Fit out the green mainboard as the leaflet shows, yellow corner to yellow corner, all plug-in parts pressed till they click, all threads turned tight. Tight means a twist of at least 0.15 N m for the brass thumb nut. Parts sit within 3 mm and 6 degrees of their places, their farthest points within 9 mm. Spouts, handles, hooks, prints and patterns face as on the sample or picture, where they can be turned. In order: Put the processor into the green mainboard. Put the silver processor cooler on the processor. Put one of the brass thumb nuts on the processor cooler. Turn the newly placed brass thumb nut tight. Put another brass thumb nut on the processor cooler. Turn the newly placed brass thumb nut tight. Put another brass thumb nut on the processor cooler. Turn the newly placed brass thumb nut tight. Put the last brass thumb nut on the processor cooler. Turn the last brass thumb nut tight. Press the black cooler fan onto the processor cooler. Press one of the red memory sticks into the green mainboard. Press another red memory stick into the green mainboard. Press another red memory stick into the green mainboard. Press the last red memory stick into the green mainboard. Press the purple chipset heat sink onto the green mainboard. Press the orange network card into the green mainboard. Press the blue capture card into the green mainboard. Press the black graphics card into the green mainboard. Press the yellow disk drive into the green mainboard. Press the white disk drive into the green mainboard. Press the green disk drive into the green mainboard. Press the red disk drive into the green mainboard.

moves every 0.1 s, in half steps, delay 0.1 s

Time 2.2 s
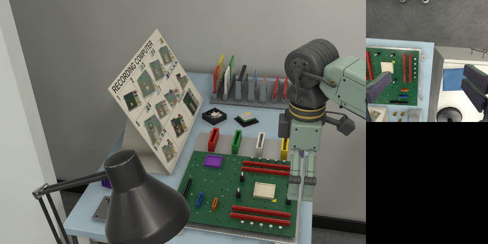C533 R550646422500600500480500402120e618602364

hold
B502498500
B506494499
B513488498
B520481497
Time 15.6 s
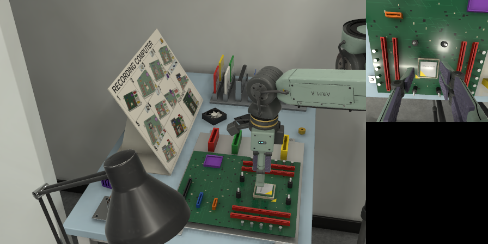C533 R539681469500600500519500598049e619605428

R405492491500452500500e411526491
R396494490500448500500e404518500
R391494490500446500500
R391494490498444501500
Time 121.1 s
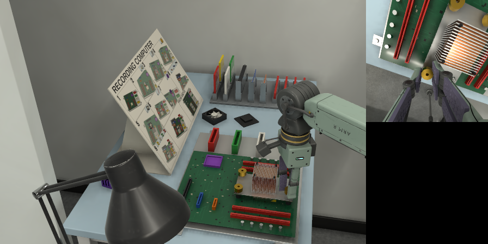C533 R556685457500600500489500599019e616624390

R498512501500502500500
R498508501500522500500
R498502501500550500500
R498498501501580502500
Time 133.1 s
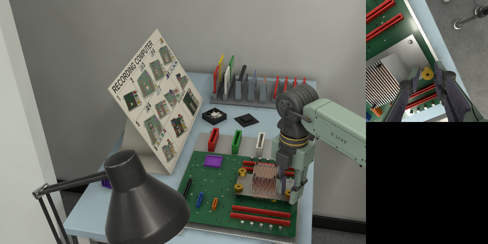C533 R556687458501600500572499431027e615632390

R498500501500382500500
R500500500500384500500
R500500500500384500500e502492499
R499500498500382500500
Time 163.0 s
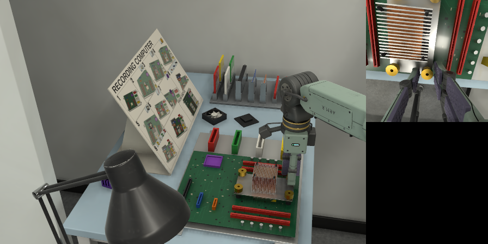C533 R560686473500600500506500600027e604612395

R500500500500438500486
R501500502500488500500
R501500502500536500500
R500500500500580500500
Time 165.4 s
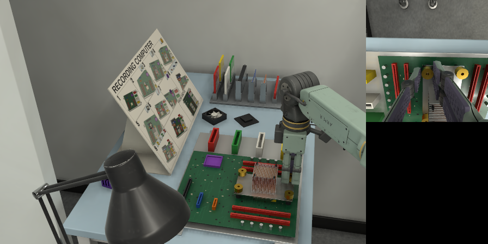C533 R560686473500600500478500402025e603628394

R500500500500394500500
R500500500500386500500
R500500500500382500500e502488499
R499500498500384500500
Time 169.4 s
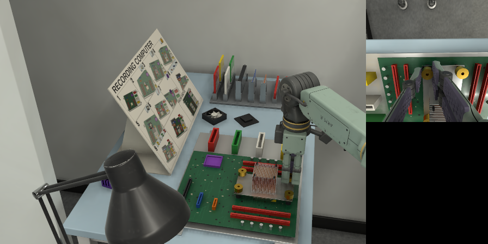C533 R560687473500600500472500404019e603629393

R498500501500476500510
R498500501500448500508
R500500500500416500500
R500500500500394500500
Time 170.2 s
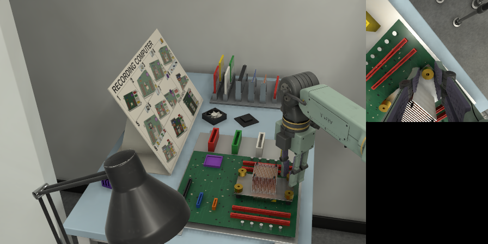C533 R560687473500600500556500417027e603625394

R499500498500382500500
R500498500500380500500
R500498500500384500500
R500500500501382502500
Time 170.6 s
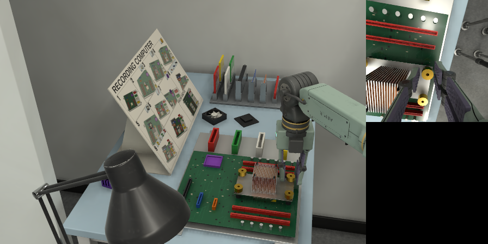C533 R560687473501600499600499500027e603621394

R499500498501384502500
R502500499500384500500
R502500499502382499500e503484501
R500500500500382500500
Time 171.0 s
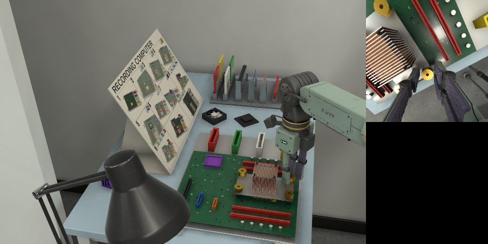C533 R560686473500600500573500568027e604616395

R500500500500382500500
R500500500500388500500
R500500500500408500500
R500500500500434500485
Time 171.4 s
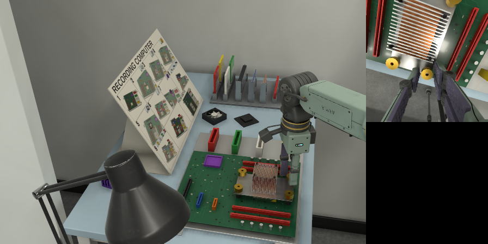C533 R560687473501600500495500600027e604612395

R500500500500486500500
R500500500500536500500e502516493
R500500500500578500500
R500500500500606500500
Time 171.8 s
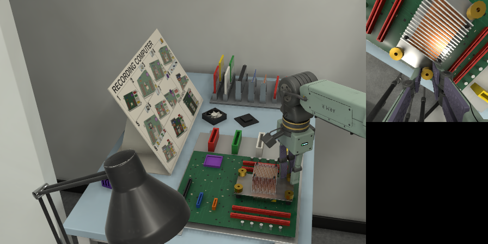C533 R560687473501600500470500595020e604611396

R500500500500616500500
R500500500500618500500
R500500500500616500504
R500500500500618500500
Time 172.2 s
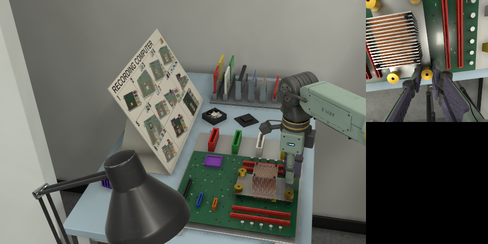C533 R560687473500600500549500587019e604616395

R500500500500618500500
R500500500500618500500e497528497
R500500500500618500500
R498500501500620500500
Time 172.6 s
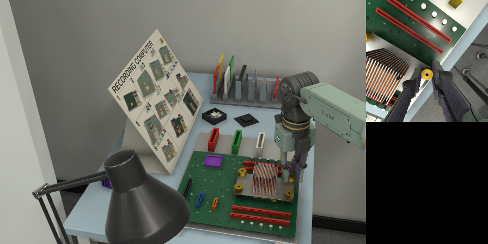C533 R560687473500600500598500519019e604620394

R498500501500618500500
R498500501500618500500
R498500501500616500500
R498500501500616500500
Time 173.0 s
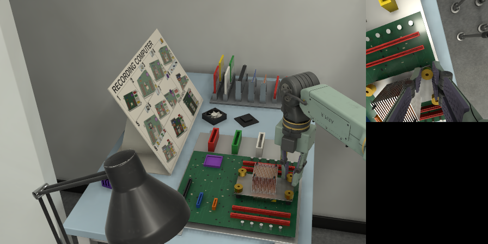C533 R560687473500600500577500436019e603624394

R498500501500618500500
R498500501500612500500e494520500
R498500501500594500500
R498500501500564500510
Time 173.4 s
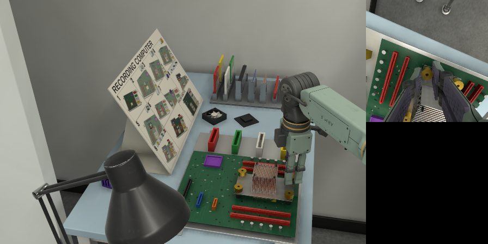C533 R560687473501600500503500400019e603628393

R498500501500514500507
R498500501500464500500
R500500500500422500500
R500500500500396500500
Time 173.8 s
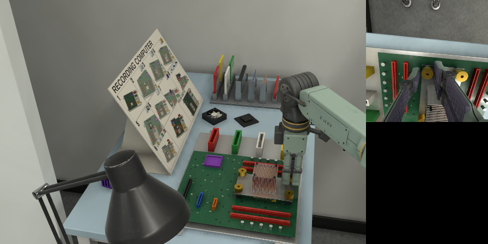C533 R560687473501600500489500401027e603629393

R500500500500384500500
R500500500500382500500
R500500500500380500500e500488500
R500500500500384500500
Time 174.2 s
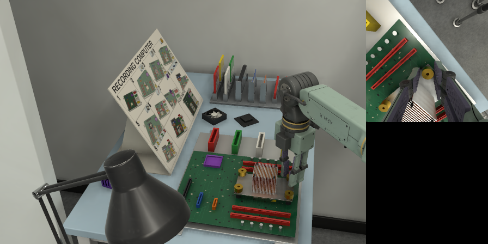C533 R560687473501600500565500424027e603625394

R500500500500382500500
R500500500500382500500
R500500500500382500500
R500500500500384500500
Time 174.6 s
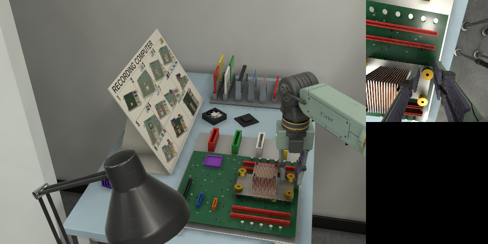C533 R560687473501600500600499500027e603621394

R501500497500382500500
R501500497500382500500e504484500
R500500500500382500500
R500500500500382500500
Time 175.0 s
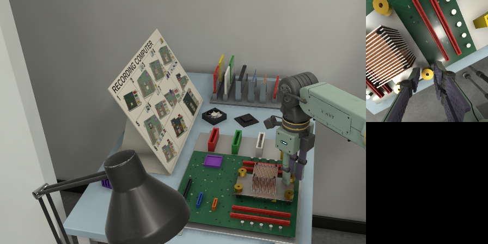C533 R560687473501600500565500576027e604617394

R500500500500382500500
R500500500500388500500
R500500500500406500500e501484504
R501500502500436500486
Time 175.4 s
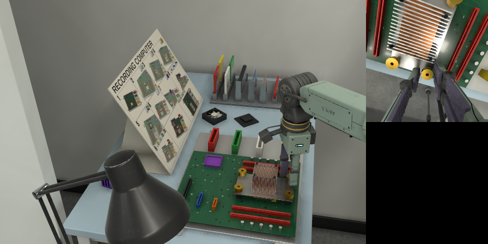C533 R560687473501600500484500599027e604612395

R501500502500488500500
R500500500500538500500
R500500500501580502500
R498500501500606500500
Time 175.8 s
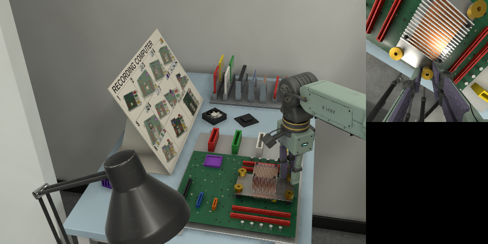C533 R560687473501600500471500596020e604611395

R498500501500618500500
R498500501500618500504e499530492
R498500501500618500500
R498500501500618500500
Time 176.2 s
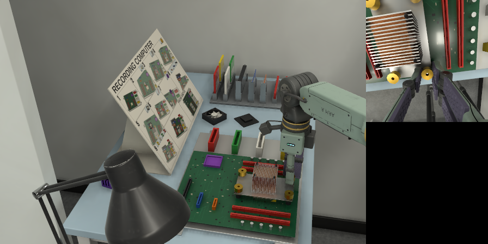C533 R560687473501600499549500587019e604616395

R498500501502616499500
R498500501502616499500
R498500501500618500500
R501500502500616500500
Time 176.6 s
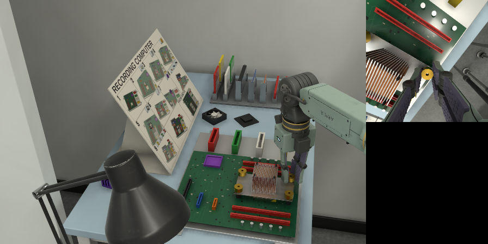C533 R560687473501600500598499518019e603620394

R501500502500618500500e497524497
R500500500500616500500
R500500500500620500500
R500500500500620500500
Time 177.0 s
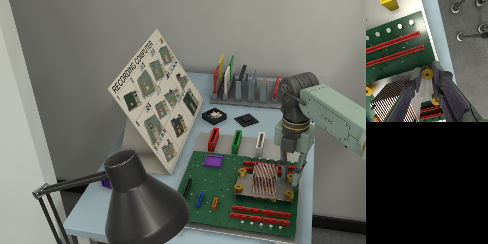C533 R560687473500600500578499437019e603625394

R500500500500620500500
R500500500500612500500
R500498500500592500500
R500498500500568500500e496514501
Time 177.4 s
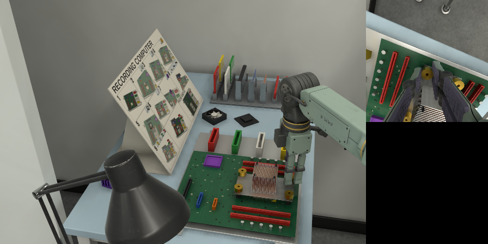C533 R560687473500600500502500400019e603628393

R500498500500538500500
hold
hold
hold
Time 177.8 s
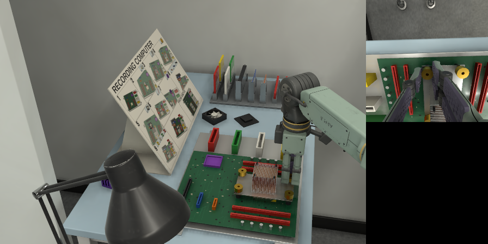C533 R560687473500600500471500404019e603630393

hold
hold
R500496500
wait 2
R498496501500476500510
R498496501500448500508
R498496501500420500500
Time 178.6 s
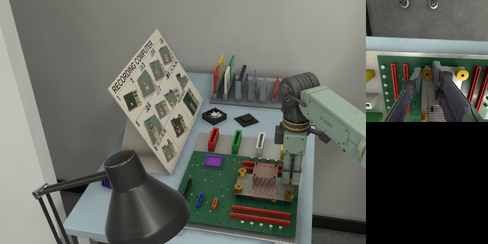C533 R560687473500600500483500401021e603629393

R500500500500396500500
R500502500500386500500
R502500499500382500500
R500500500502382499500
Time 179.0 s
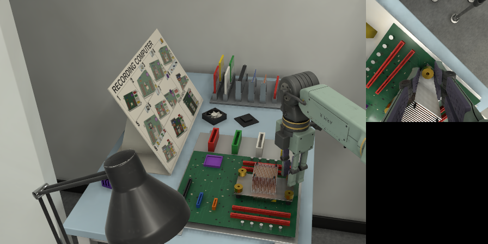C533 R560687473500600500555500417027e603626394

R499500498500382500500
R499500498500380500500
R500500500500380500500
R500500500500380500500e504486499
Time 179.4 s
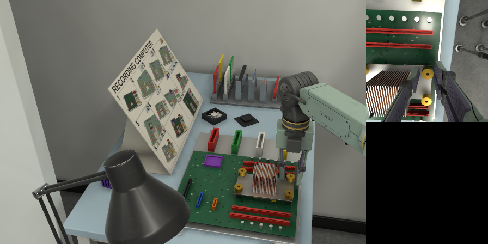C533 R560686473501600500599499488027e603622394

R500500500500382500500
R500500500500384500500
R500500500500382500500
R502500499501380502500
